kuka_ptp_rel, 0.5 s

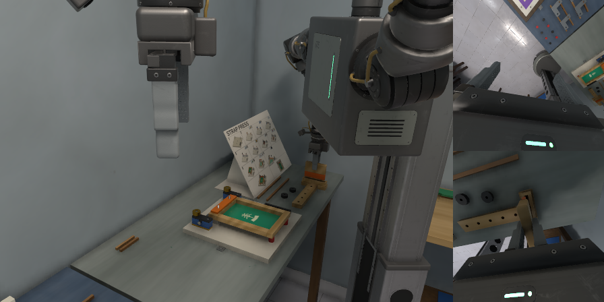R joints 7 89 -125 111 29 -19 -68, -44 -557 99, 0 0 -100, -53 -85 0, 17. L joints -15 139 16 105 -69 43 127, 427 477 587, 0 0 -100, 0 -100 0, 110. Torso joints 931. Base. Camera 381 856 703, -3 -93 -36, -100 2 2

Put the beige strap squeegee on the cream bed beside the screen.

R: PTP_REL {A1 5.88, A2 -0.98, A3 7.88, A4 15.21, A5 -12.21, A6 -17.42, A7 0.71}
R: GRIP(0.1)
L: PTP_REL {A1 0.04, A2 0.00, A3 0.03, A4 0.07, A5 -0.01, A6 -0.01, A7 0.06}
